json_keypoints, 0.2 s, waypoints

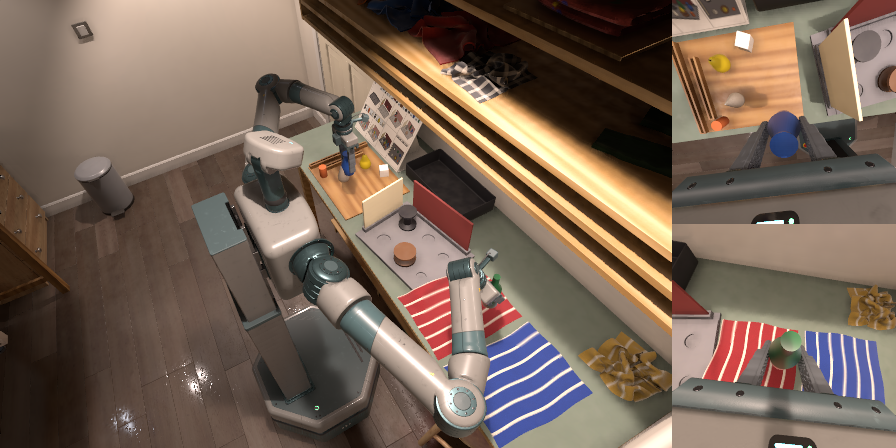R 539 -400 172, 55 -1 -83, -2 -100 0, 47. L 425 314 232, 0 0 -100, -2 -100 0, 56. Base. Camera -90 -838 1318, 23 62 -75, 88 -46 -11
{"right": {"points": [472.9, -398.3, 271.6, 540.0, -366.4, 171.6, 538.5, -433.1, 171.6]}, "left": {"points": [424.4, 313.7, 351.6, 424.1, 275.6, 231.5, 425.8, 351.8, 231.6]}, "base": [0.0, 0.0, 0.000]}

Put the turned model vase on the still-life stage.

{"right": {"points": [472.5, -398.3, 271.9, 539.6, -369.3, 172.0, 538.2, -430.1, 171.9]}, "left": {"points": [428.6, 264.7, 387.8, 428.0, 229.4, 267.8, 429.6, 299.8, 267.8]}}
